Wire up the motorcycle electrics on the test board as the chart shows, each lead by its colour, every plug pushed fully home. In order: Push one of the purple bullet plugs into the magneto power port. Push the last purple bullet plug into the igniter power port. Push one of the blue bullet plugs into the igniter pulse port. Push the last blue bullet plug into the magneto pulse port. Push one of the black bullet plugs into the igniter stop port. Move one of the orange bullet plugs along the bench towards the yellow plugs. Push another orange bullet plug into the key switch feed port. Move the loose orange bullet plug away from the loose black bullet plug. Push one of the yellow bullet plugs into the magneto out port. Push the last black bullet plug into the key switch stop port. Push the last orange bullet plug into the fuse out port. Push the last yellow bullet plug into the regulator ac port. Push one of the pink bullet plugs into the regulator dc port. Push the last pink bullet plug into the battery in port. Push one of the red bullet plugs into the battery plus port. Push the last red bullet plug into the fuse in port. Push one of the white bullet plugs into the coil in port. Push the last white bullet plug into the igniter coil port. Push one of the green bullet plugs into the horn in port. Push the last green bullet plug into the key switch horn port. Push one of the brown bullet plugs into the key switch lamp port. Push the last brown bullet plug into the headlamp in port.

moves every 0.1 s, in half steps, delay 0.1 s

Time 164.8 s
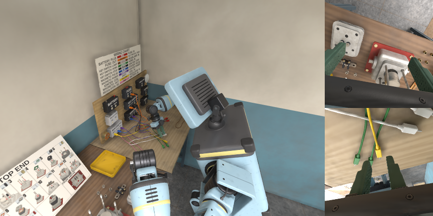C531 R510702487539589477551500586027e555638536 L492660344500600500472500404110e516634276

R524540489496508495500
R521542488496508495500
R515536490499506496500
R508526494
R503514498
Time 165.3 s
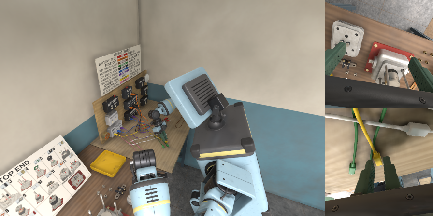C531 R516712484541587472556500583017e557643538 L492660344500600500472500404110e516634276

R500504500
hold
R500500500497500500483
hold
R500500500500500500500
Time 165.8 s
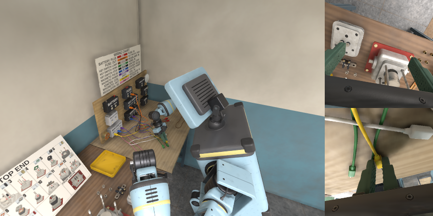C531 R516713484541586471556500583011e557644538 L492660344500600500472500404110e516634276

hold
hold
hold
R500476500e500482500
R498452501500502500500e505472503
R490434500500512500500e508468504
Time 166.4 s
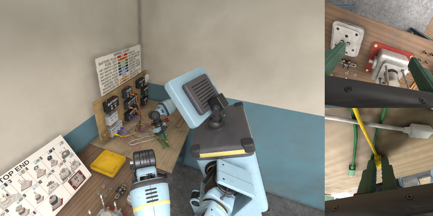C531 R516711484542586472556500583011e557643538 L492660344500600500472500404110e516634276

R480430498500526500500
R465444497500542500500
R455468495499554498500
R451480496500560500500
R449482497500560500500e512490506
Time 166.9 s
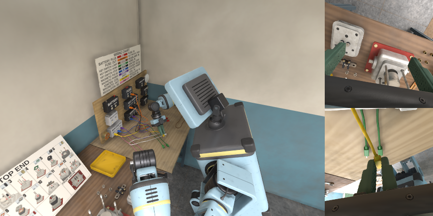C531 R509696483531586461578500562011e560637539 L492660344500600500472500404110e516634276

R448480498500560500500e511484504
R448480498500560500500
R449480500500560500500
R450482501500560500500
R449480500500560500500
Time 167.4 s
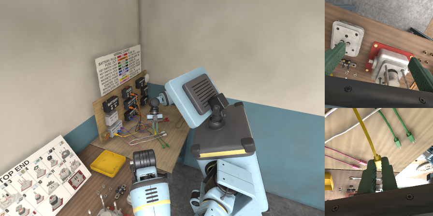C531 R495691483505586450599500510011e563635540 L492660344500600500472500404110e516634276

R447480501500560500500e502480499
R448480503500560500500e500476497
R450480504502560499500e496476495
R447482504500562500500e491478492
R441484503500562500500e484474487
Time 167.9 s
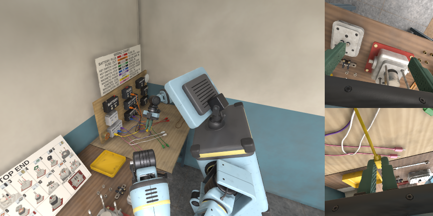C531 R481685484478587455589500455011e563630540 L492660344500600500472500404110e516634276

R433484502500560500500e474470480
R427486502498560501500e462470471
R422486501498562501500e456466464
R422490501498562501500
R420484499500562503500
